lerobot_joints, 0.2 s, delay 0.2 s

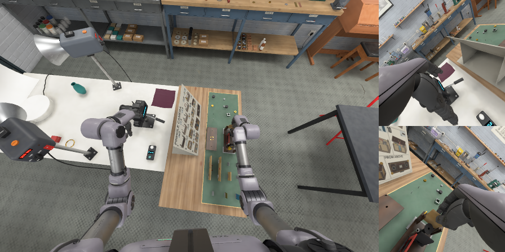R joints 4 6 88 3 -52 4, 523 -322 133, 6 -1 -100, 100 -6 6, 0, tips 15 38 124, 21 53 125, 5 52 125, -12 42 56, -28 39 51. L joints 8 10 122 21 -94 -10, 480 270 319, 0 0 -100, -94 34 0, 96, tips 15 12 123, 26 -105 124, 5 -106 125, -16 -106 122, -40 -102 103. Torso joints 732. Base. Head -3 69. Camera 216 -3 939, 36 -2 -93, -5 -100 0
{"right_j1.pos": 4.5, "right_j2.pos": 6.5, "right_j3.pos": 87.8, "right_j4.pos": 3.5, "right_j5.pos": -52.0, "right_j6.pos": 3.9, "right_grip.pos": 0, "right_thumb_x.pos": 14.8, "right_thumb_y.pos": 38.1, "right_thumb_z.pos": 124.1, "right_index_x.pos": 21.0, "right_index_y.pos": 53.3, "right_index_z.pos": 125.3, "right_middle_x.pos": 5.0, "right_middle_y.pos": 51.8, "right_middle_z.pos": 125.3, "right_ring_x.pos": -11.7, "right_ring_y.pos": 42.1, "right_ring_z.pos": 56.4, "right_little_x.pos": -27.6, "right_little_y.pos": 39.4, "right_little_z.pos": 51.1, "left_j1.pos": 8.5, "left_j2.pos": 10.0, "left_j3.pos": 122.3, "left_j4.pos": 20.8, "left_j5.pos": -93.7, "left_j6.pos": -10.0, "left_grip.pos": 100, "left_thumb_x.pos": 15.0, "left_thumb_y.pos": 12.0, "left_thumb_z.pos": 123.1, "left_index_x.pos": 25.9, "left_index_y.pos": -105.4, "left_index_z.pos": 124.4, "left_middle_x.pos": 5.0, "left_middle_y.pos": -106.2, "left_middle_z.pos": 125.3, "left_ring_x.pos": -16.1, "left_ring_y.pos": -106.3, "left_ring_z.pos": 121.7, "left_little_x.pos": -39.7, "left_little_y.pos": -102.0, "left_little_z.pos": 103.2, "t1.pos": 732.2, "forward.pos": 0.0, "left.pos": 0.0, "turn_left.pos": 0.0, "pan.pos": -2.8, "tilt.pos": 68.7}

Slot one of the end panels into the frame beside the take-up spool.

{"right_j1.pos": 4.6, "right_j2.pos": 6.3, "right_j3.pos": 85.8, "right_j4.pos": 3.3, "right_j5.pos": -50.1, "right_j6.pos": 3.8, "right_grip.pos": 0, "right_thumb_x.pos": 15.8, "right_thumb_y.pos": 49.4, "right_thumb_z.pos": 121.0, "right_index_x.pos": 21.0, "right_index_y.pos": 47.1, "right_index_z.pos": 123.0, "right_middle_x.pos": 5.0, "right_middle_y.pos": 46.1, "right_middle_z.pos": 122.1, "right_ring_x.pos": -11.5, "right_ring_y.pos": 41.4, "right_ring_z.pos": 56.8, "right_little_x.pos": -27.3, "right_little_y.pos": 39.4, "right_little_z.pos": 51.0, "left_j1.pos": 8.5, "left_j2.pos": 10.0, "left_j3.pos": 122.3, "left_j4.pos": 20.8, "left_j5.pos": -93.7, "left_j6.pos": -10.0, "left_grip.pos": 100, "left_thumb_x.pos": 15.0, "left_thumb_y.pos": 11.9, "left_thumb_z.pos": 123.1, "left_index_x.pos": 25.9, "left_index_y.pos": -105.4, "left_index_z.pos": 124.4, "left_middle_x.pos": 5.0, "left_middle_y.pos": -106.2, "left_middle_z.pos": 125.3, "left_ring_x.pos": -16.1, "left_ring_y.pos": -106.3, "left_ring_z.pos": 121.7, "left_little_x.pos": -39.7, "left_little_y.pos": -102.0, "left_little_z.pos": 103.2, "t1.pos": 732.2, "forward.pos": 0.1, "left.pos": 0.0, "turn_left.pos": 0.0, "pan.pos": -2.9, "tilt.pos": 68.7}
